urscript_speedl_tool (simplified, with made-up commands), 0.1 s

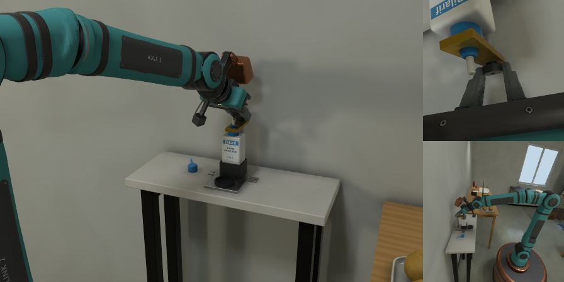R 73 350 1123, 46 65 61, -80 0 59, 27. Camera 506, 0 35 94, 100 1 0

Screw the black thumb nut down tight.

speedl(in_tool([0.000, 0.000, 0.000, 0.02, 0.01, 0.04]), a=5)
rq_move(162)
